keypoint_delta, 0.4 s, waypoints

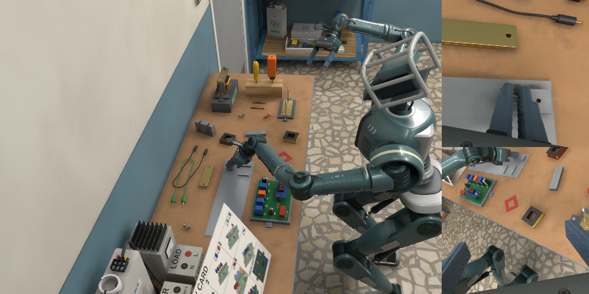R 318 1055 1663, -55 61 -57, -47 34 82, 110. L -104 1325 1347, -60 76 25, 38 0 92, 7. Base. Camera 1357, -7 67 74, 99 11 0

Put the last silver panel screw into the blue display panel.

R500500500 L513473486498501494503501508 B500500500
